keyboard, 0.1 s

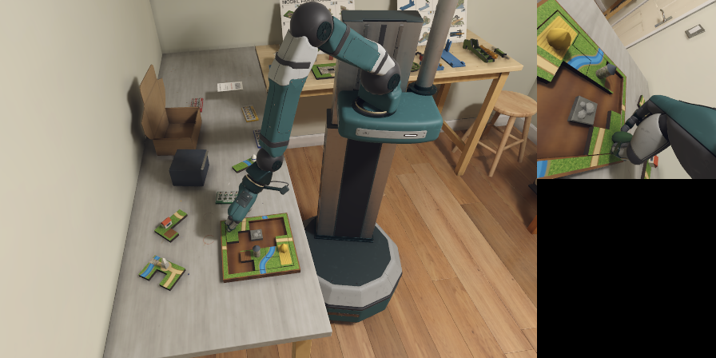R -130 824 706, -36 91 19, -47 0 -88, 12, tips 16 27 124, 16 65 126, 7 45 62. Base. Camera 863, -2 67 74, 100 3 0

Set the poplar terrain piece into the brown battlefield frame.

> z2 index 0 1 0 middle 0 -1 3
